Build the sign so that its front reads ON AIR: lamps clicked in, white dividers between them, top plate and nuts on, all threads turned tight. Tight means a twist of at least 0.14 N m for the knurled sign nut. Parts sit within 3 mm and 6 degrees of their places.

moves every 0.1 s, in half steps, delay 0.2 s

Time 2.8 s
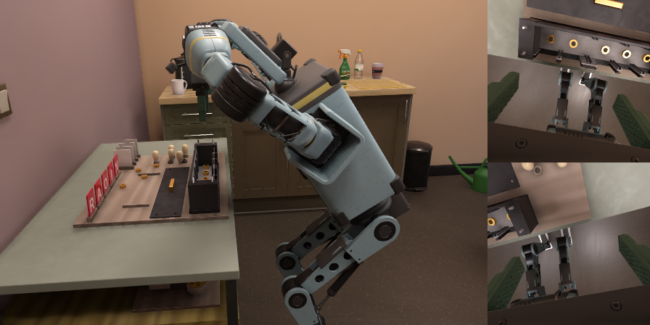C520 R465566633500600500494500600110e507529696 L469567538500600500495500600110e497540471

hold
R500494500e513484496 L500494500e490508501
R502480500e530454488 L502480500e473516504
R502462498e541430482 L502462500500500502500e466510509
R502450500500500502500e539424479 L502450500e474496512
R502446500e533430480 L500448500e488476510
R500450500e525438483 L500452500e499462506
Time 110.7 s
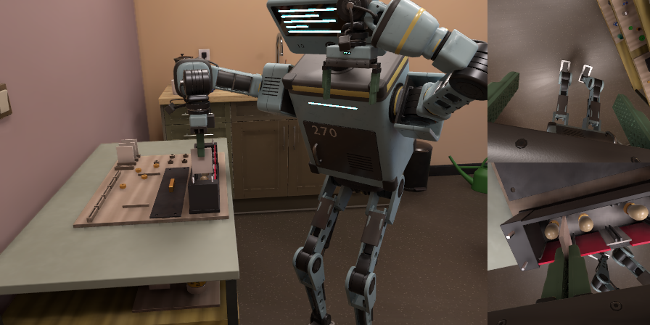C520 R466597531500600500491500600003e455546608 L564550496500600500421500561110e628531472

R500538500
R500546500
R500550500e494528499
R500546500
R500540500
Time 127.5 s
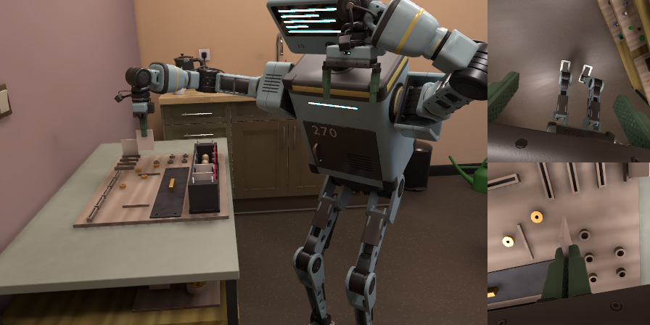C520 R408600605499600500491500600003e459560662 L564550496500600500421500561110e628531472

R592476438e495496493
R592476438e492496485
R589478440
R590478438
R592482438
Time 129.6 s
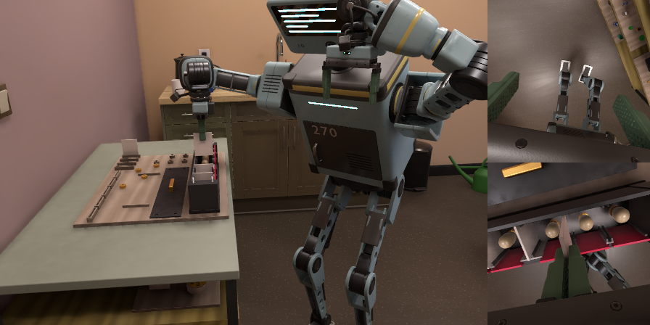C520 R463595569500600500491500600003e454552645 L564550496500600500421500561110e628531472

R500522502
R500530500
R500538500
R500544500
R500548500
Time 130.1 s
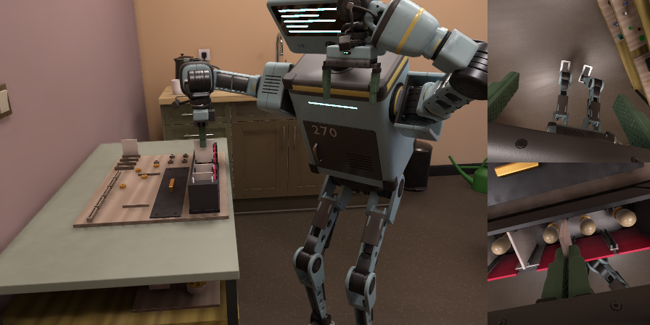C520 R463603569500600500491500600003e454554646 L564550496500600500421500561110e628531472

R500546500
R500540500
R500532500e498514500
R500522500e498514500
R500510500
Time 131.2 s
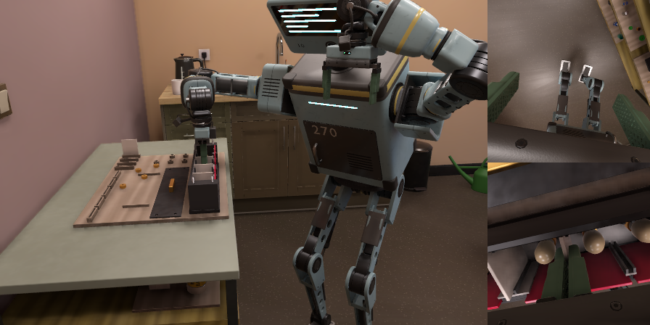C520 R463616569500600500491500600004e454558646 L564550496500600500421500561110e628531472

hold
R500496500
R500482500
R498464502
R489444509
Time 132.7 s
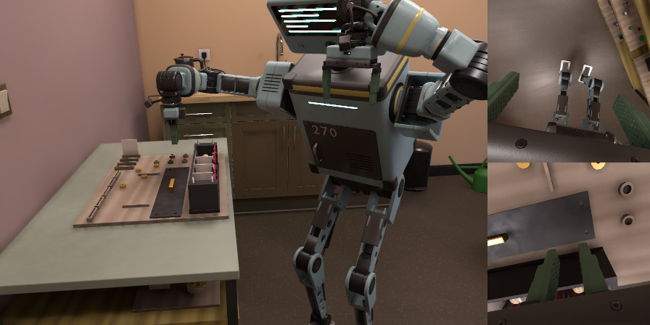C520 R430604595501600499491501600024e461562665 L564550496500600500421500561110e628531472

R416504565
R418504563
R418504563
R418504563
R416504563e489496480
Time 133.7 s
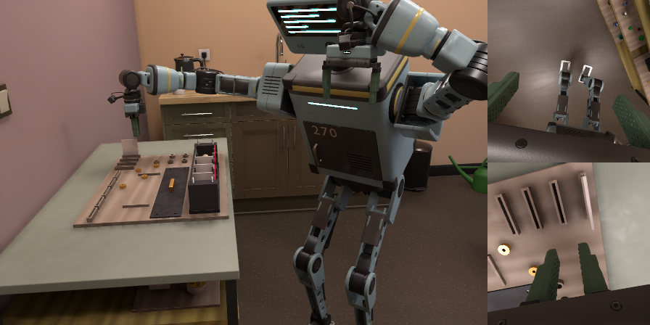C520 R386606630501600499491502600024e457560658 L564550496500600500421500561110e628532472

R469520520
R485518508
hold
hold
hold
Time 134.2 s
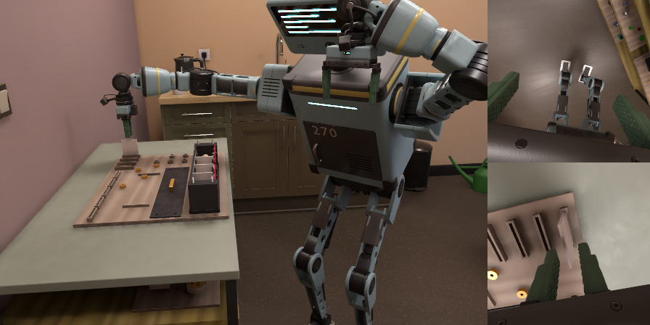C520 R379610635500600499491501600024e454560650 L564550496500600500421500561110e628532472

R500510500
R498522500
R498530500
R500532498
R500530498
R500522500
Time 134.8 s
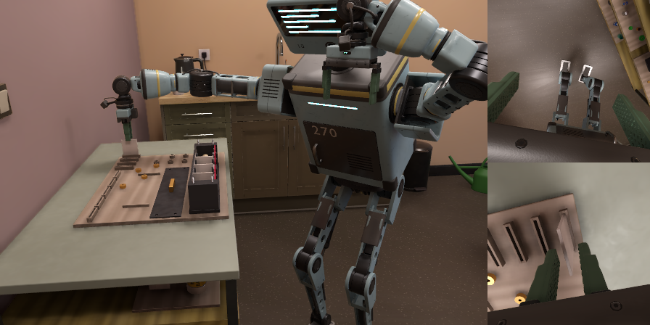C520 R378614635500600499491501600024e454561650 L564550496500600500421500561110e628532472

R500512500
hold
hold
R500498500500500500476
hold
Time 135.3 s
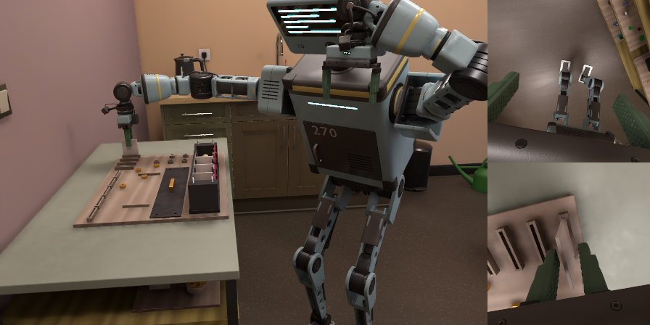C520 R378619635500600499491501600024e454562650 L564550496500600500421500561110e628532472

R500500500
hold
R500498500
R500482500
R503464496
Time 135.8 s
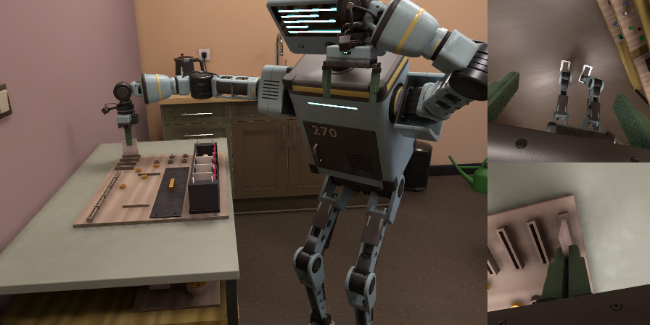C520 R378618635500600499491501600003e454562650 L564550496500600500421500561110e628532472

R522450485
R544444474
R562454464
R573470456
R582478449
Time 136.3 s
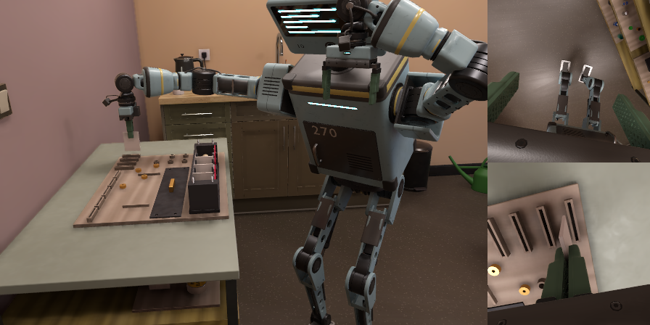C520 R385607631500600499491501600003e458560659 L564550496500600500421500561110e628532472

R586478446
R591476444
R591476444
R591476444
R589476444
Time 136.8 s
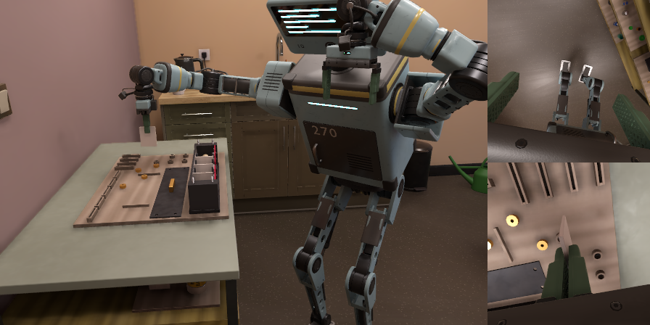C520 R408600617499600500491500600003e463564669 L564550496500600500421500561110e628532472

R591474444
R591474444
R591478442
R591482442
R591486442
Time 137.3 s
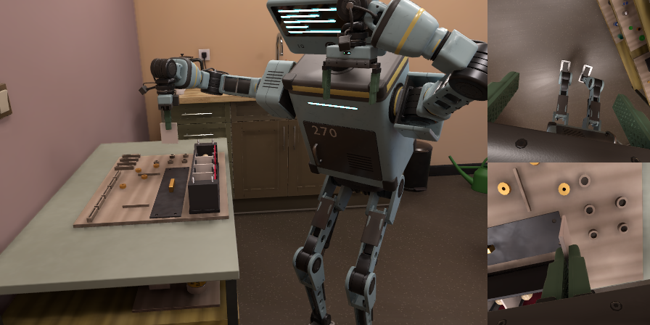C520 R432593603499600500491500600003e463563669 L564550496500600500421500561110e628532472

R593492442
R586498446e482480467
R578502450
R555512465
R529520480
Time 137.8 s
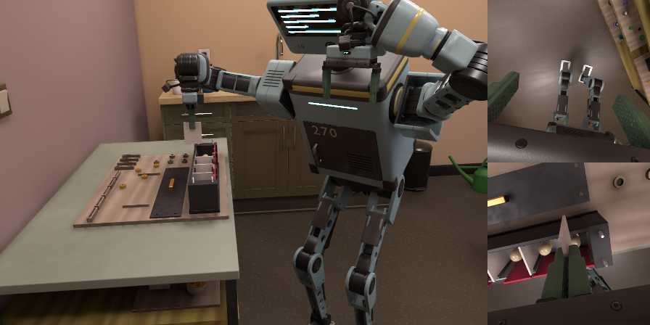C520 R456591588499600500491500600003e459557662 L564550496500600500421500561110e628531472

R511520493
hold
R500502500
hold
hold
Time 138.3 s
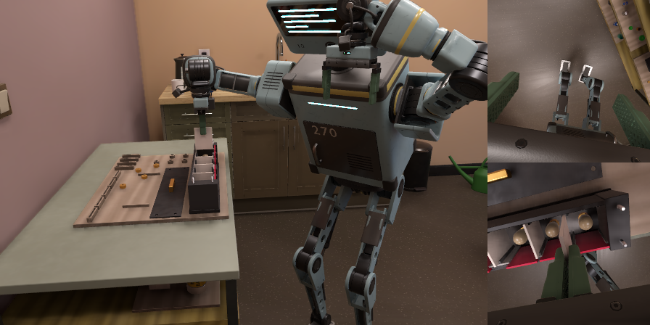C520 R461594585500600500491500600003e459557660 L564550496500600500421500561110e628532472

R500502500
R500504500
R500510500
R500516500
R500518500
R500520500
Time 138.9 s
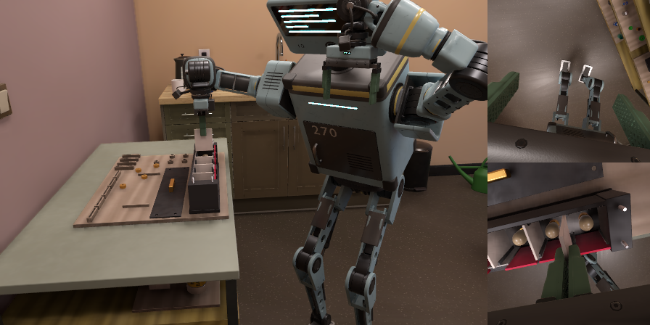C520 R462596585500600500491500600003e459557660 L564550496500600500421500561110e628532472

R500526500
R500536500
R500544500
R500548500
R500548500
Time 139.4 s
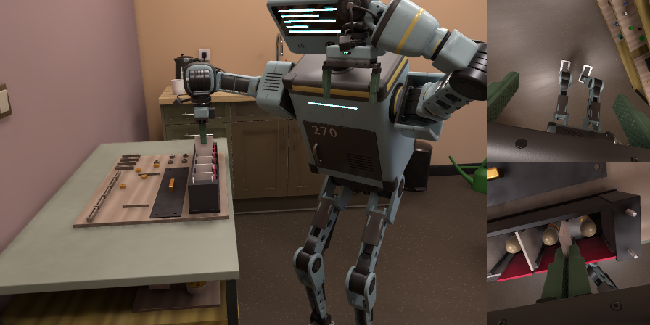C520 R461605585500600500491500600003e459559661 L564550496500600500421500561110e628532472

R500542500
R500534500
R500524500
R500512500
R500504500
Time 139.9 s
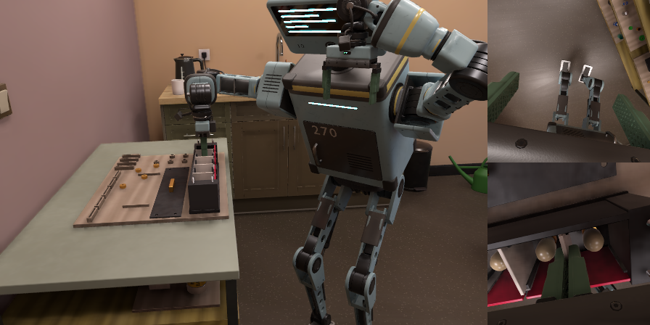C520 R461615585500600500491500600003e459561662 L564550496500600500421500561110e628532472

hold
hold
R500504500500500498510
R500504500500500500509
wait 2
R500494500
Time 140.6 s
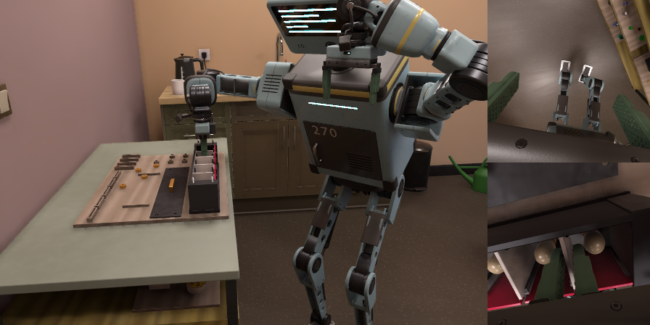C520 R461616584500600500491500600012e459562662 L564550496500600500421500561110e628532472

R500478500
R500462500
R497446495500496500500
R491444489500486498520
R481462475500464498500e488486472
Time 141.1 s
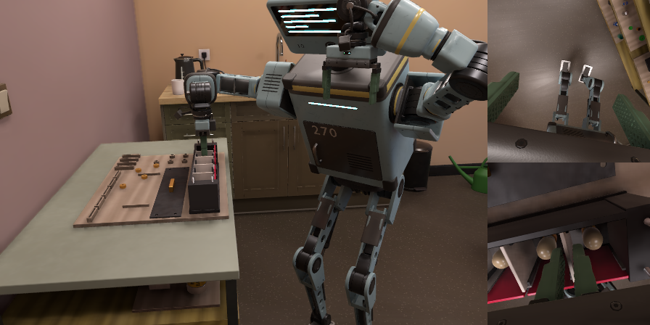C520 R461610585500600500491500600012e459560662 L564550496500600500421500561110e628532472

R471482462500446500500e484490459
R464496455500436500500e483488451
R462500452500434502500e486482456
R463504450500432502500e487482452
R462506452500430500500e487490450
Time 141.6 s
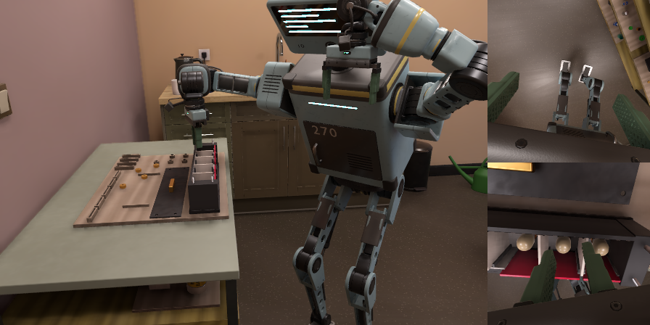C520 R455603576501600500450500587032e455556651 L564550496500600500421500561110e628531472

R462512452500430500500
R462520452500432500500
R464528453500432502500
R464536453498432502500
R464542455498434500500
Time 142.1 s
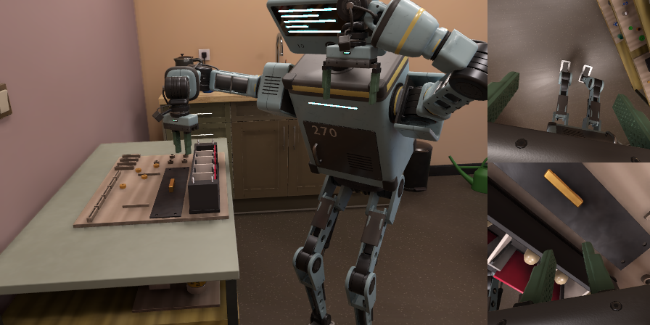C520 R444606562501600501408501539032e452553638 L564550496500600500421500561110e628531472

R467544459500442500500e494516457
R481542475500464500500
R491532489500484502500
R496514497
R500504500
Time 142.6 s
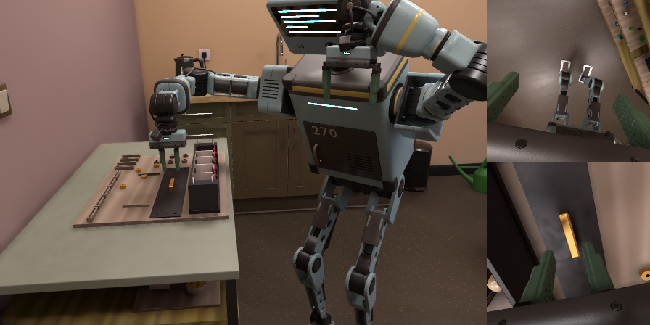C520 R437617552501600501400501492032e451557628 L564550496500600500421500561110e628532472

hold
hold
R502514500
R502528500498500498500
R502538502
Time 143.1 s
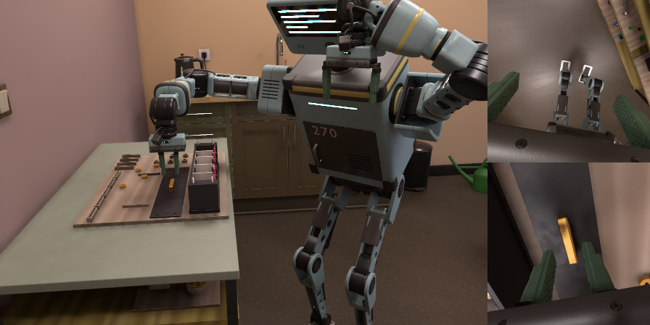C520 R437620552500600500400500491032e451557628 L564550496500600500421500561110e628532472

R500540502e499502494
R500534500
R500526498
R502518502
hold
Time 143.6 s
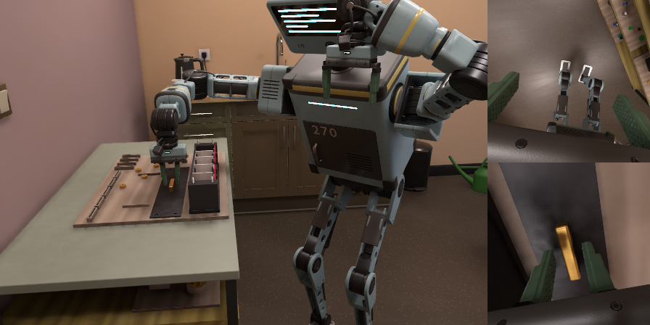C520 R437629552501600500400501491032e451559627 L564550496500600500421500561110e628531472

R500500500
R500500500500500500468
R500500500
hold
hold
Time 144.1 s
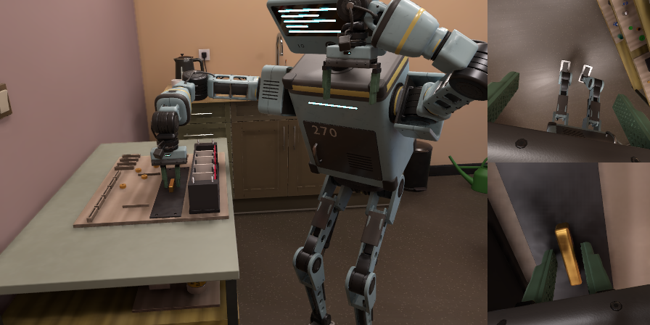C520 R437630552501600500400501491015e451559627 L564550496500600500421500561110e628531472

R500496500
R500480500
R500458500
R500432498
R500414498
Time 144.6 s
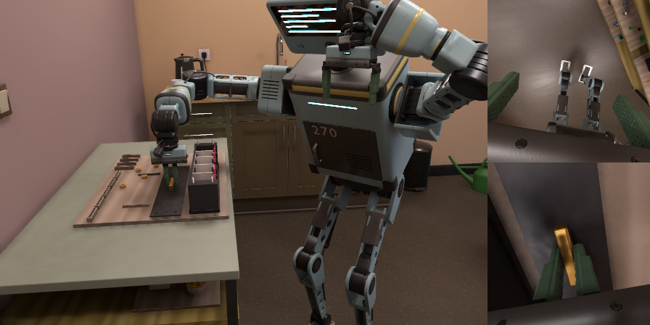C520 R437626553501600500400501491014e451557628 L564550496500600500421500561110e628531472

R500406498
R502410500
R511422506e505480511
R521434511
R528458516
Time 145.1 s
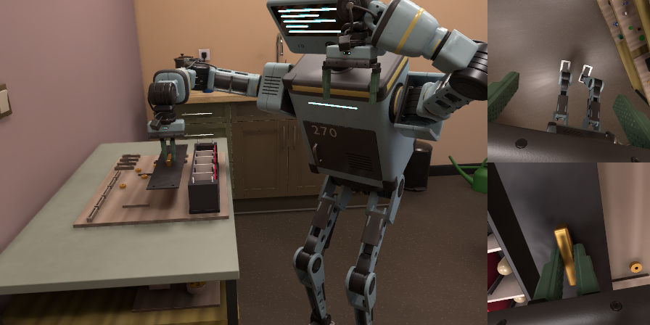C520 R438603553501600500400501491014e452549629 L564550496500600500421500561110e628531472

R530476516
R521492511
hold
hold
hold
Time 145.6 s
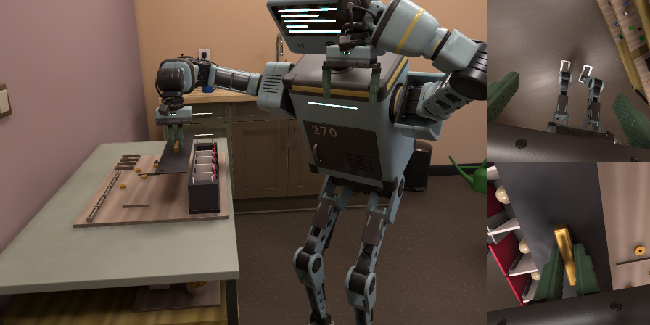C520 R444597556501600500400501491014e453548633 L564550496500600500421500561110e628531472

R516500502
R534500503
R548500505
R556500506
R560500506
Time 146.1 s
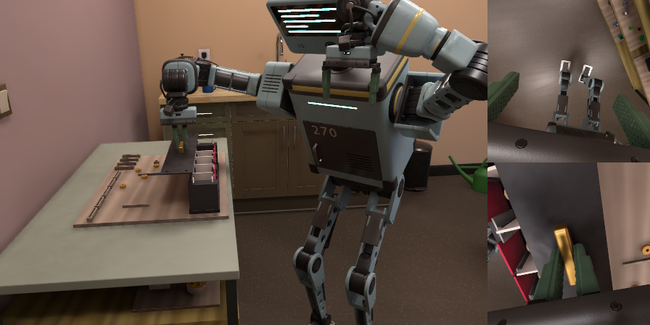C520 R450598557501600500400501491014e453548634 L564550496500600500421500561110e628531472

R558500504
R550502503
R538504503
R520508503500500500500e498508500
R508512501
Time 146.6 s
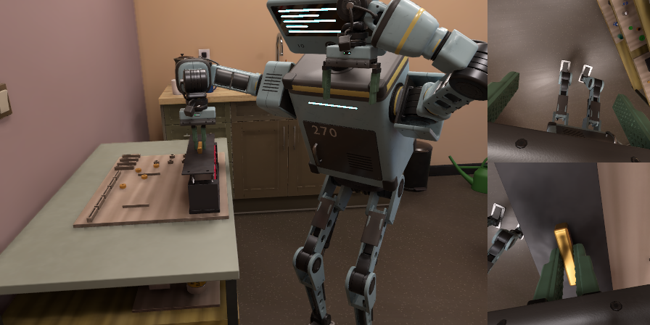C520 R464599558501600500400501491014e453547635 L564550496500600500421500561110e628531472

R502516500
R500516500
R500516500
R500516500
R500514500
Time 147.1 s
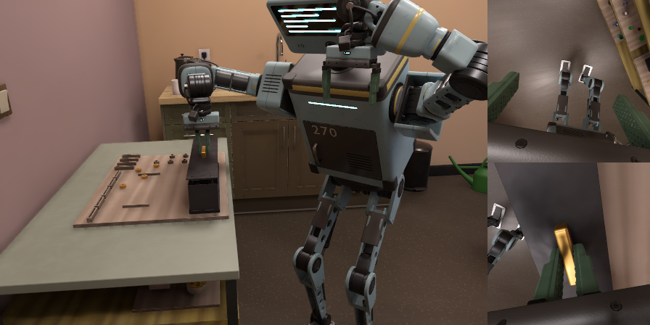C520 R465604558501600500400501491014e453549635 L564550496500600500421500561110e628531472

R500512500
R500506500
hold
hold
R502504500500500500520
hold
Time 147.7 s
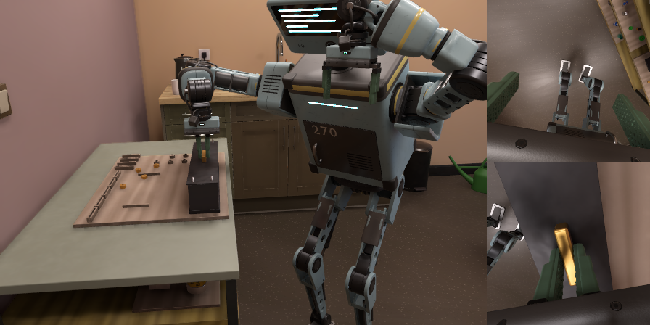C520 R464607558501600500400501491014e453550635 L564550496500600500421500561110e628531472

hold
hold
R500490500
R500474500
R484464500500498502500
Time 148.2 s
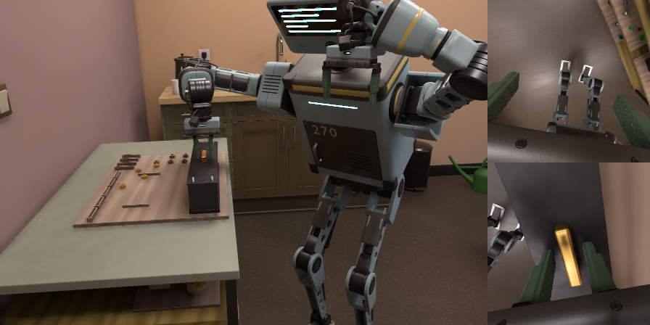C520 R465607558501600500400501491034e453550635 L564550496500600500421500561110e628531472

R458464500500494502500
R431482500500490500503
R413508500500488500500e498514502
R403528498500486500500e495524495
R401534498500486500500
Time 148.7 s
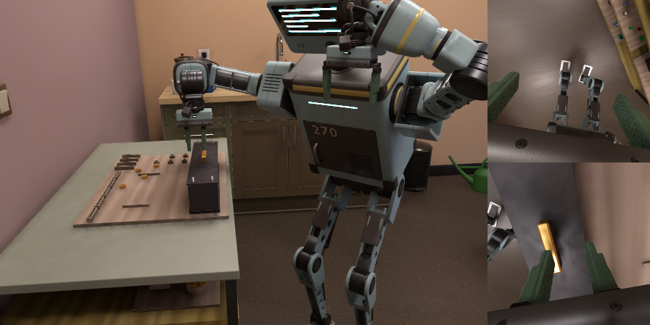C520 R454600558500600500401500486037e453549636 L564550496500600500421500561110e628532472

R399534498500486502500
R403538500502486502500
R403536500500486502500
R401536500500486502500
R399536498500486502500
